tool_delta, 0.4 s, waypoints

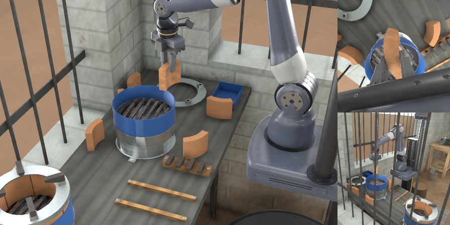R -15 803 1413, 1 100 0, 74 -1 -67, 24. Base. Camera 1073, -1 57 82, 100 2 0

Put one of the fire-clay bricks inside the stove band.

R413383520501499518476 B500500500
